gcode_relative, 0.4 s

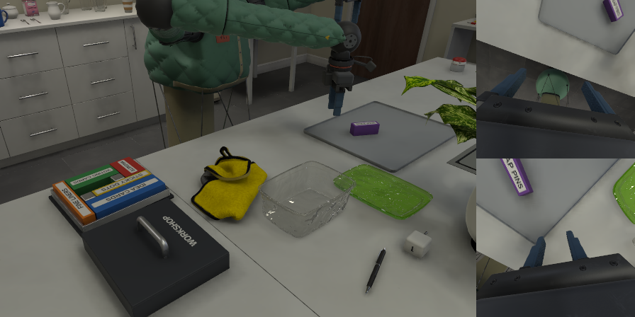R 800 -218 121, -1 0 -100, 74 -67 0, 42. L 634 97 306, 0 0 -100, 0 -100 0, 110. Base. Camera 1334 -1222 573, -59 64 -50, 73 68 0

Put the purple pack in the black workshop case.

T1 G91 G1 X31.0 Y87.3 Z-3.9 A-0.4 B0.1 C4.9 S42.3
T2 G91 G1 X0.0 Y1.1 Z-0.1
